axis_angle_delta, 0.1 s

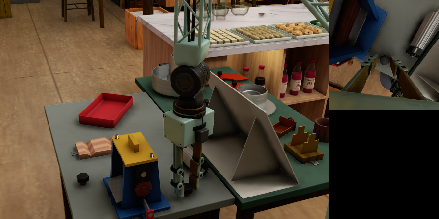R 400 -350 37, 0 0 -100, -93 -36 0, 49. Base. Camera 811 558 756, -31 -85 -43, -94 34 1

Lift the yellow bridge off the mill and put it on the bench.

position: 0.0 0.0 1.3
